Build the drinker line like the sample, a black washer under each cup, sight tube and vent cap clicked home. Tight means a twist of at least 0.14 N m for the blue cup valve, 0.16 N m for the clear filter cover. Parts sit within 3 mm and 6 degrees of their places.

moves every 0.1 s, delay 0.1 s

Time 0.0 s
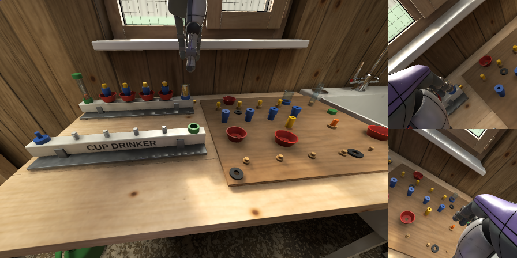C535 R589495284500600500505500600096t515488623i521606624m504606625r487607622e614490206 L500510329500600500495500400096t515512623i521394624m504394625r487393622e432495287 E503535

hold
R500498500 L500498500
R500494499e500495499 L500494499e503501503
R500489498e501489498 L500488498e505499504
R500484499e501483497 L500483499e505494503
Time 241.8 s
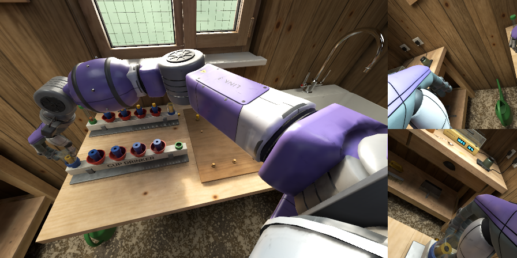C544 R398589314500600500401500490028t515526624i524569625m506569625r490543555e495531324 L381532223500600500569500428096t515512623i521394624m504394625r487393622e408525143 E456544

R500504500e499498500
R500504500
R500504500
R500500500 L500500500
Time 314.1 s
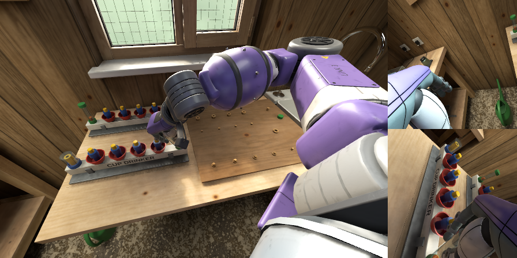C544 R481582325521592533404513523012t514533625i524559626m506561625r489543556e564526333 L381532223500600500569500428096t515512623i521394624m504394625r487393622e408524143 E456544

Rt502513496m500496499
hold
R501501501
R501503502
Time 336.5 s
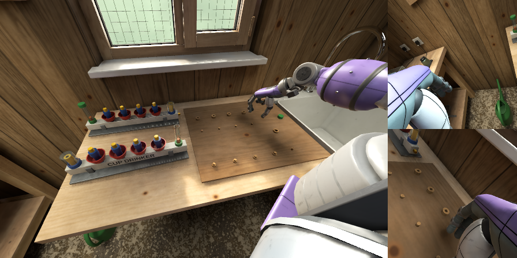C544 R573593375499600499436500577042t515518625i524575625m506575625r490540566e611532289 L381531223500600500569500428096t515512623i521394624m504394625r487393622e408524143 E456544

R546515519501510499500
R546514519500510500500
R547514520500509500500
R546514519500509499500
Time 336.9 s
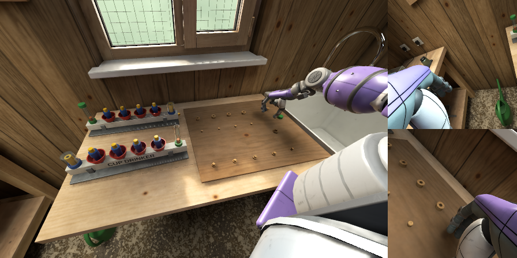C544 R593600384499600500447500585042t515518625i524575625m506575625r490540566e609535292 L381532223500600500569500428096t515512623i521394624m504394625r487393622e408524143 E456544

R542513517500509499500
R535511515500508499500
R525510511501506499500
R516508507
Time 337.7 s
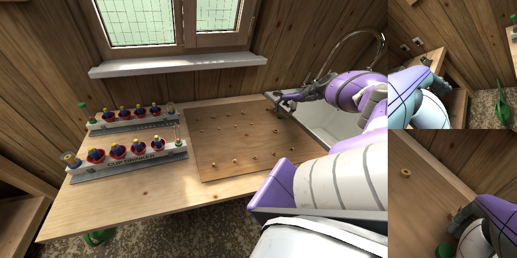C544 R613607392499600500459500591042t515518625i524575625m506575625r490540566e601539305 L381532223500600500569500428096t515512623i521394624m504394625r487393622e408524143 E456544

R500504499t500505500i500497500m500497500
R500509499t500510500i500492500m500492500
R500511499t500514500i500488500m500488500
R500509500i500489500m500489500
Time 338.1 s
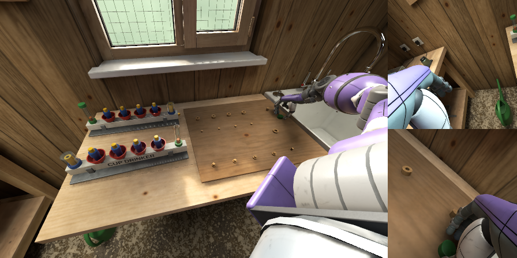C544 R613609391500600500459500591031t515524625i524570625m506570625r490540566e601540305 L381532223500600500569500428096t515512623i521394624m504394625r487393622e408524143 E456544

R501505500t500505499i500498500m500498500r500500499
R501502500500500499500t500510497i499498499m500497498r500500497
Rt501517494i499495498m500494497
R500502500r500500497
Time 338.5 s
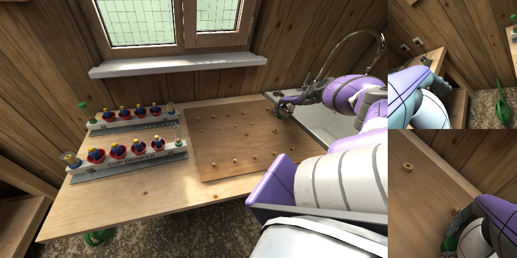C544 R613611392500600500459500591021t516530624i523565625m506566625r490540564e601540306 L381532223500600500569500428096t515512623i521394624m504394625r487393622e408524143 E456544

Rt501515495i499492498m499491497r500500497
hold
R499500499r500500497
R496494498t500515496r500501497
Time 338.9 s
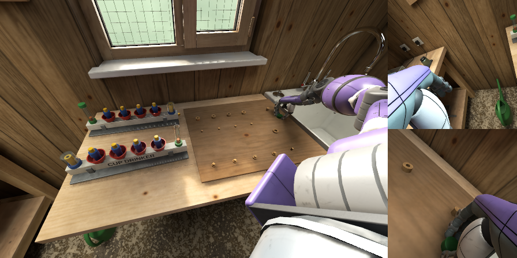C544 R613611392500600500459500591019t516531624i524564625m506566625r490540561e601540305 L381532223500600500569500428096t515512623i521394624m504394625r487393622e408524143 E456544

R492487495500499500500t500512496i499494498m500493497
R480482491500498500500t500510498i499495499m501494498r500501497
R468481486500498500500
R458480482500497500500t500512497r500501498
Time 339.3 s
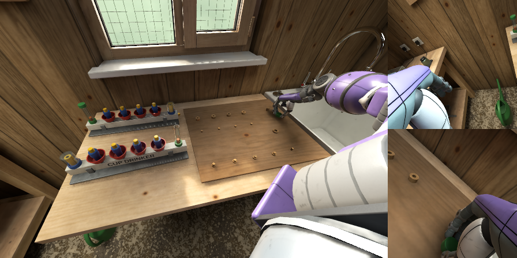C544 R606605389500600500458500591020t515530624i523564625m506565625r490541557e605538300 L381532223500600500569500428096t515512623i521394624m504394625r487393622e408524143 E456544

R453481480500496501500t500514496i499494498m500493498e513488476
R450483479500496501500t500516495m499492497r500502499e509488482
R450484479500496501500t501516495i499493498e507488484
R449484478499496501500e505488488
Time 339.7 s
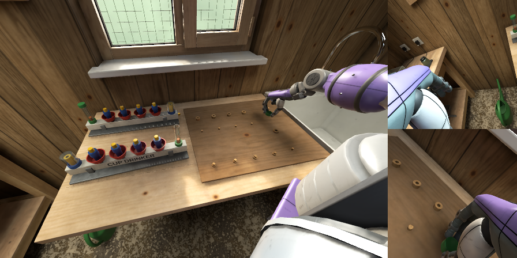C544 R587597380501600501453500588019t515530624i523564625m506566625r490543556e611531289 L381531223500600500569500428096t515512623i521394624m504394625r487393622e408524143 E456544

R449483478499496501500m500491497e503488492
R449485478499496500500e501490497
R450485479500496500500e499494501
R449484479500496501500e498496504
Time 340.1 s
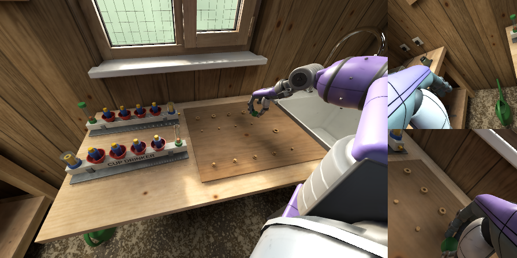C544 R565590371501600501448500585019t515531624i523564625m506566625r490543556e612526286 L381532223500600500569500428096t515512623i521394624m504394625r487393622e408525143 E456544

R449485478499496501500e497498507
R449484479499496501500e496499511
R449485479500496501500e494501514
R449485478500496501500e492502518
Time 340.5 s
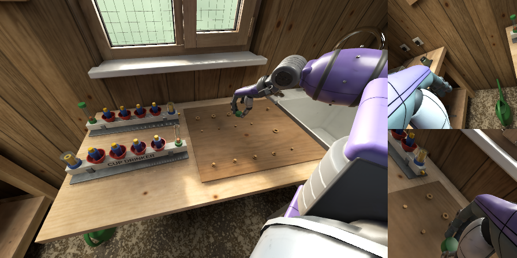C544 R543584361500600500443500582019t515531624i523564625m506566625r490543556e611525289 L381532223500600500569500428096t515512623i521394624m504394625r487393622e408524143 E456544

R450486478499496500500e488504524
R449485479500496500500
R450488479500496500500
R450488478499496500500
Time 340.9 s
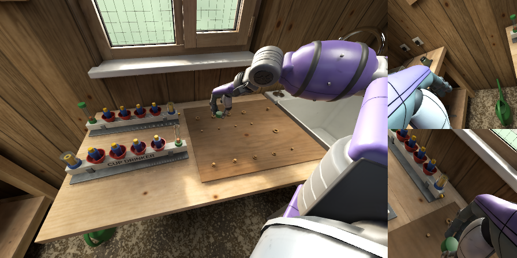C544 R521577352500600501438500579019t515531624i523564625m506566625r490543556e606526299 L381532223500600500569500428096t515512623i521394624m504394625r487393622e408524143 E456544

R448489478499495501500
R448491478500495501500
R450494478500496500500
R456498481500497500500
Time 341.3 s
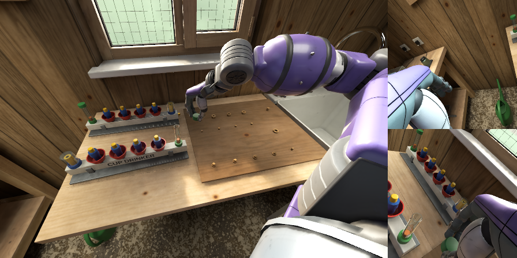C544 R499573342500600500433500575019t515531624i523564625m506566625r490543556e594528314 L381532223500600500569500428096t515512623i521394624m504394625r487393622e408524143 E456544

R464501485500497500500
R476505490
R488508495t501510497i500496498m500493497
R496506498
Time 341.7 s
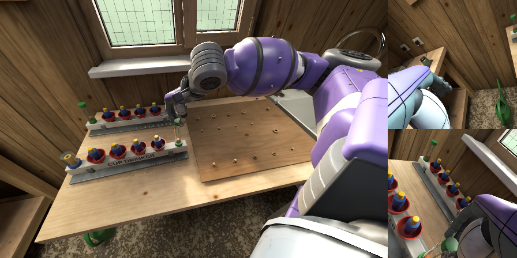C544 R486574336500600500431500572019t515530624i523564625m506566625r490543556e579531326 L381532223500600500569500428096t515512623i521394624m504394625r487393622e408524143 E456544

R499502499
Rt500511497i499496499m500494498
hold
hold
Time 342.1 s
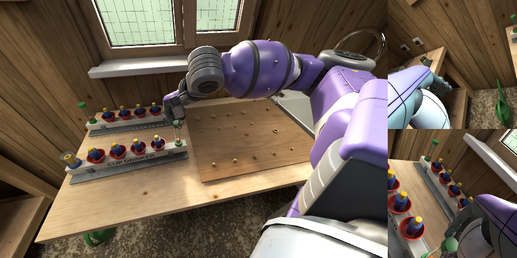C544 R485575336500600500431500572020t515530624i524564625m506565625r490543556e578531326 L381532223500600500569500428096t515512623i521394624m504394625r487393622e408524143 E456544

R500502501
R500503501
R500504500
R499504500
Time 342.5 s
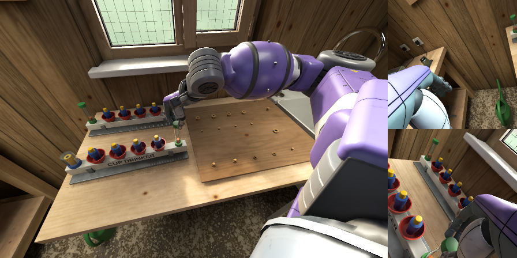C544 R485576336500600500431500572020t515530624i524564625m506565625r490543556e578532326 L381532223500600500569500428096t515512623i521394624m504394625r487393622e408524143 E456544

R499504500
R500500500t500512496
Rt500513496i499495499m500493497
hold
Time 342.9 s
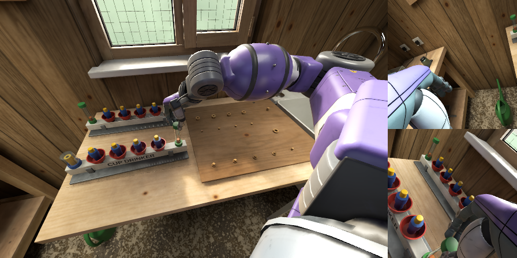C544 R485576336500600500431500572020t515530624i524564625m506566625r490543556e578532326 L381532223500600500569500428096t515512623i521394624m504394625r487393622e408524143 E456544

Rt500512497
hold
hold
hold
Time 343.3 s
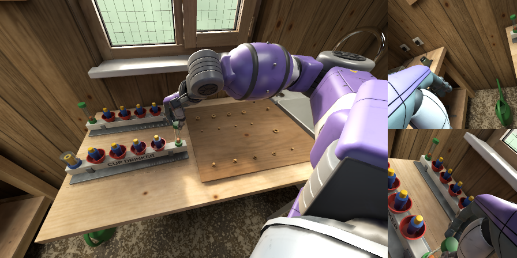C544 R485576336500600500431500572020t515530624i523564625m507566625r490543556e578532326 L381532223500600500569500428096t515512623i521394624m504394625r487393622e408524143 E456544

hold
R500499500
R500500500
R500503500
R500506500
R500506500
R500504500
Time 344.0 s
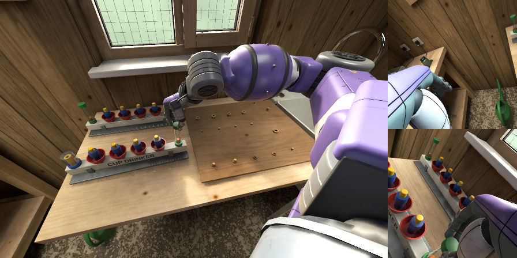C544 R485577336500600500431500572020t515530624i523564625m507566625r490543556e578532326 L381532223500600500569500428096t515512623i521394624m504394625r487393622e408524143 E456544

Rt501513497
Rt501515496i499494498m499492497
R500500500t501516495m499491497
hold
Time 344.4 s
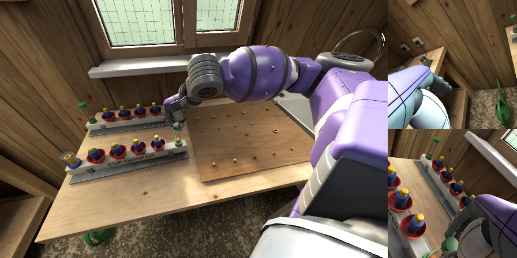C544 R485578336500600500431500572019t515530624i523564625m506565625r490543556e578532326 L381532223500600500569500428096t515512623i521394624m504394625r487393622e408524143 E456544

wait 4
Rt501511497i500495499m500494498
Rt500503499i500499499m500498499
Rt500499500i500501500m500501500
Rt500499500i500502500m500501500
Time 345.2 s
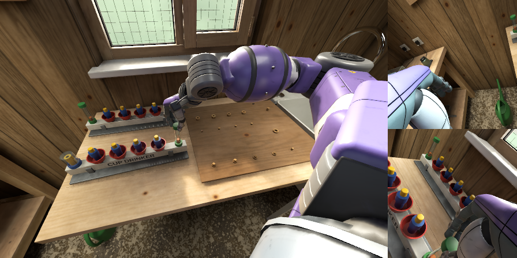C544 R485578336500600500431500572020t515530624i524564625m506566625r490543556e578532326 L381532223500600500569500428096t515512623i521394624m504394625r487393622e408524143 E456544

Rt500498500i500502500m500502500
Rt500498500i500503500m500502500
Rt500493500i500505500m500506500r500499502
Rm500505500r500498506
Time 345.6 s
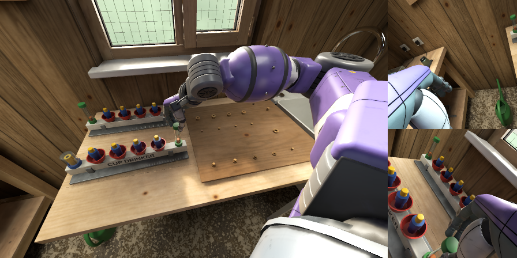C544 R485578336500600500431500572026t515527624i524568625m506569625r490543556e578532326 L381532223500600500569500428096t515512623i521394624m504394625r487393622e408524143 E456544

Rm500503500r500497506
Ri500502500r500498507
R500498500r500499505
R500492500
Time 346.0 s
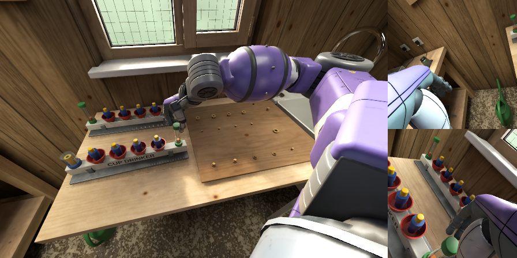C544 R485578336500600500431500572035t515522624i524572625m506573625r490540563e578532326 L381532223500600500569500428096t515512623i521394624m504394625r487393622e408524143 E456544

R499486501r500500502
R495487505
R491492510
R489499513
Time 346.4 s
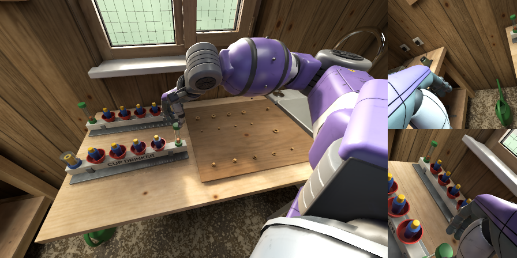C544 R484573338500600500431500572036t515522624i524572625m506573625r490540566e577532327 L381532223500600500569500428096t515512623i521394624m504394625r487393622e408524143 E456544

R490502512
R495504507
R498503502
R500502500
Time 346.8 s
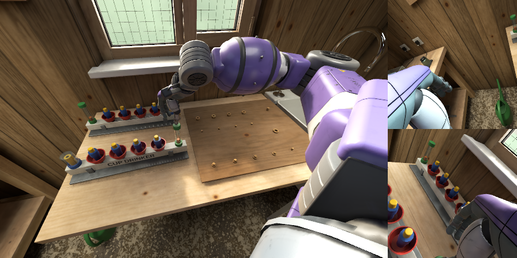C544 R480574342500600500431500572036t515522624i524572625m506573625r490540566e573532329 L381532223500600500569500428096t515512623i521394624m504394625r487393622e408524143 E456544

hold
R500500500
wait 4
R500502500
R500503500
R500504500
R500506500
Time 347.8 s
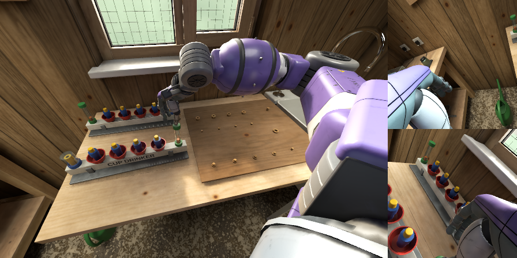C544 R480574342500600500431500572036t515522624i524572625m506573625r490540566e573533329 L381532223500600500569500428096t515512623i521394624m504394625r487393622e408524143 E456544

R500507500
R501508500
R501509500t500500501
R501510501
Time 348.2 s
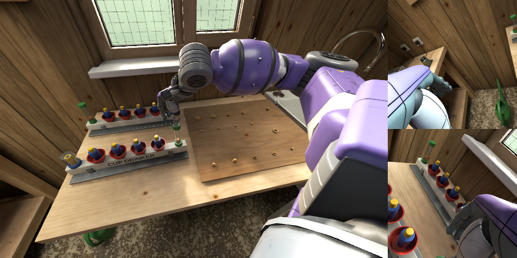C544 R480575342500600500431500572036t515521624i524572625m506573625r490540566e573533329 L381532223500600500569500428096t515512623i521394624m504394625r487393622e408524143 E456544

R501512501
R501513500
R501515500
R501516500t500499501
R501518501
R501519501
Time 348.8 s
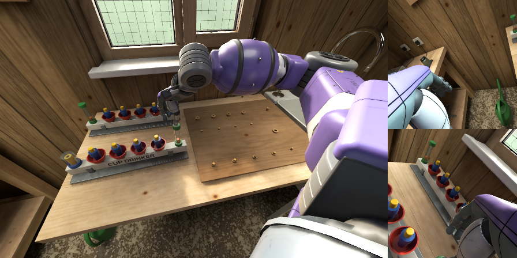C544 R480575342500600500431500572036t514522624i524572625m506573625r490540566e573533329 L381532223500600500569500428096t515512623i521394624m504394625r487393622e408524144 E456544

R500501501500500500500t501499501
hold
hold
hold
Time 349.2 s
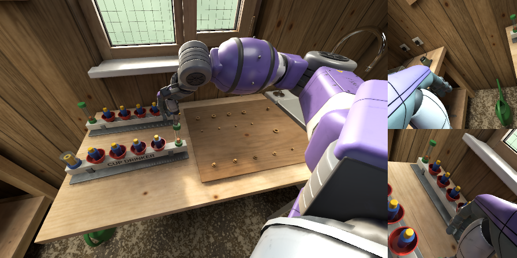C544 R480574342500600499431501572037t515521625i524572625m506573625r490540566e573533329 L381531223500600500569500428096t515512623i521394624m504394625r487393622e408524143 E456544

hold
Rt500500499
R502501500501500500500
R502499500
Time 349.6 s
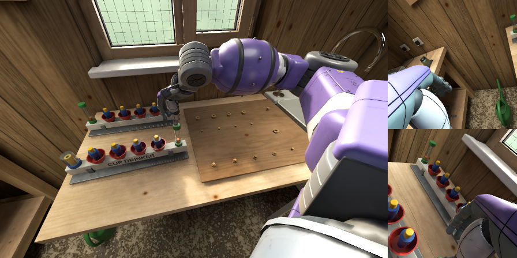C544 R480575342500600499431500572036t515521624i524572625m506573625r490540566e573533329 L381531223500600500569500428096t515512623i521394624m504394625r487393622e408524143 E456544

R503497498t500499500
R506496494
R509498490
R510501489
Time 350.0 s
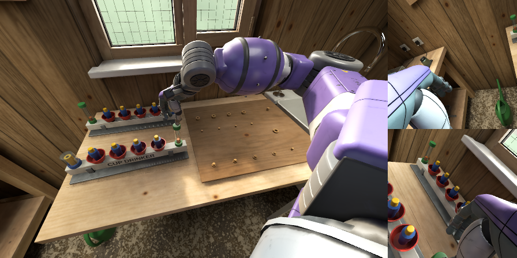C544 R482574340500600500431500572036t515521624i524572625m506573625r490540566e574532328 L381531223500600500569500428096t515512623i521394624m504394625r487393622e408524143 E456544

R509506491
R504513495
R501516499
R500510500
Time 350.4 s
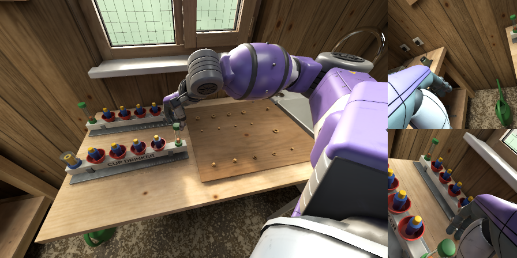C544 R485577337500600500431500572036t515521624i524572625m506573625r490540566e578533326 L381531223500600500569500428096t515512623i521394624m504394625r487393622e408524143 E456544

R500503500
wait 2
Rt500504500i500497500m501496500
hold
Rt500504500i500497500m500496500
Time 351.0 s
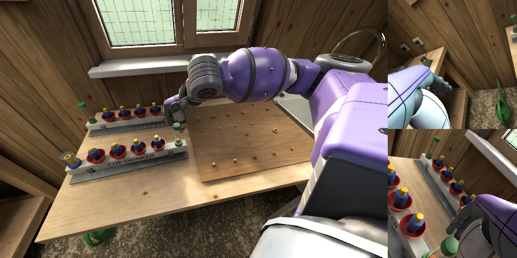C544 R485579337500600500431500572035t515521624i524572625m506572625r490540566e578533326 L381531223500600500569500428096t515512623i521394624m504394625r487393622e408524143 E456544

Rt500504500i500497500m500496500
Rt500504500i500497500m500496500
Ri500497500m500496500
Rt500504500i500497500m500496500
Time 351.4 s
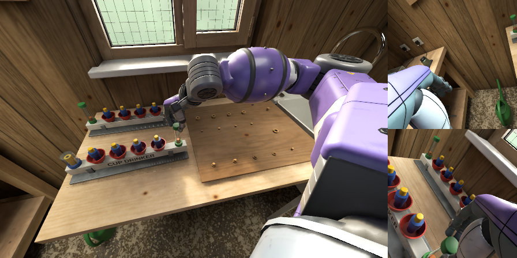C544 R485579337500600500431500572025t515527624i524568625m506566625r490540566e578533326 L381531223500600500569500428096t515512623i521394624m504394625r487393622e408524143 E456544

Rt500499500i500497500m500496500
Ri500497501m500501500
Ri500497501m500501500
Ri500496500
Rt500502500i500498500m500499500
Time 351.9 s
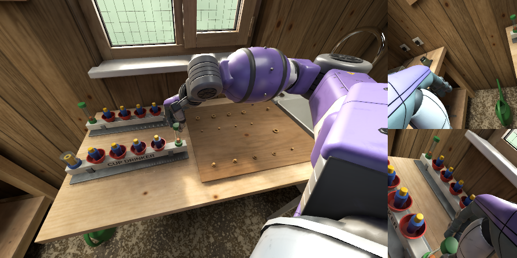C544 R485579337500600500431500572023t515526624i524563626m506565625r490540566e578533326 L381532223500600500569500428096t515512623i521394624m504394625r487393622e408524143 E456544

Rt500507499i499497499m500497499r500500499
Rt500509498i499496498m500496498r500500497
Ri499495498
R500499500t501510497i499494498m500496498r500500497
Rt501511497i499493498m499495498r500500497
R500498500
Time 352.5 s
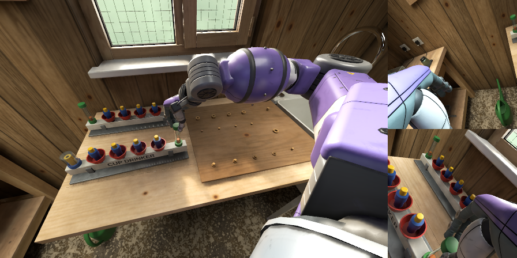C544 R485579337500600500431500572020t515528624i524563625m507564625r490540563e578533326 L381532223500600500569500428096t515512623i521394624m504394625r487393622e408524143 E456544

Rt501511497r500500497
R500497501t501513497i499492498m500494498r500501497
Rt501515496m500493498
R500500500i498491497r500501497
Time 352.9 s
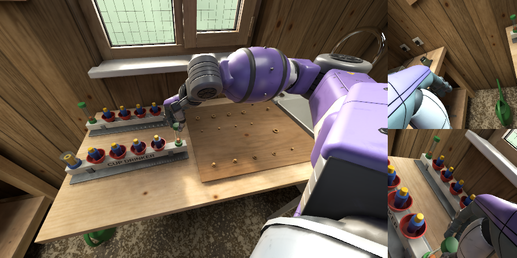C544 R485579337500600500431500572020t515528624i524563625m506563625r490541559e578533326 L381531223500600500569500428096t515512623i521394624m504394625r487393622e408524143 E456544

Rt501516495r500501498
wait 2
Rr500501499
hold
Rt501513496i499493498m500494498
Rt500506499i500497499m500498499
